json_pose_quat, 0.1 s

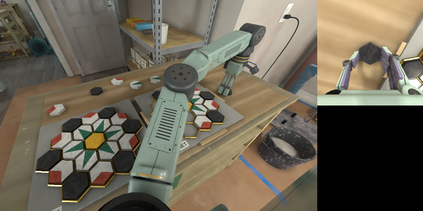R 554 -579 37, 0 -1 -100, -33 94 -1, 57. Base. Head -26 43. Camera 230 -36 418, 65 -32 -69, -44 -90 0
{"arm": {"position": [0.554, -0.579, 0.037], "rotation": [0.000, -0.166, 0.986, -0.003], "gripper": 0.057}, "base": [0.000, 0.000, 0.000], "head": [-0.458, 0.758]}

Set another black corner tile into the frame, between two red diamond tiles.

{"arm": {"position": [0.554, -0.579, 0.041], "gripper": 0.049}, "head": [-0.455, 0.757]}
